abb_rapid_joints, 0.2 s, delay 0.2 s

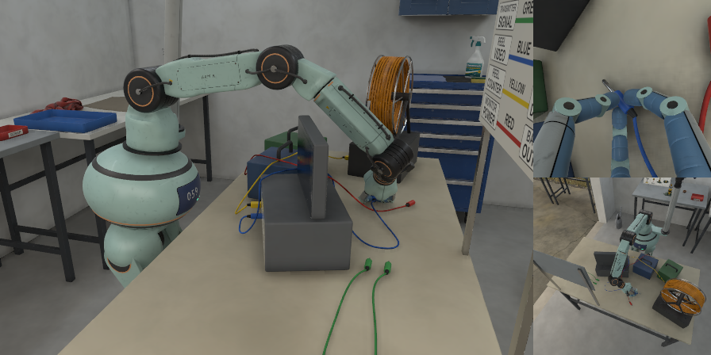R joints 4 67 59 48 71 48, 595 131 14, -14 71 -69, 15 -68 -72, 10, tips 0 -12 145, 13 3 145, -12 3 145. Torso joints 297. Base. Camera 601 -1062 493, -25 91 -34, 96 27 0
MoveAbsJ [3.9,67.3,58.7,47.6,71.1,48.2], vmax, fine, tool0;
g_MoveTo 9.6;
Set_thumb [0.0,-12.3,144.9];
Set_index [12.8,3.4,145.0];
Set_middle [-12.3,3.3,144.8];
Set_torso [297.1];
Set_base [0.0,0.0,0.0];

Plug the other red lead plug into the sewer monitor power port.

MoveAbsJ [3.9,64.1,60.7,47.2,71.9,49.3], vmax, fine, tool0;
g_MoveTo 0.0;
Set_thumb [0.0,-10.3,143.6];
Set_index [3.8,2.7,140.9];
Set_middle [-4.7,2.9,142.1];
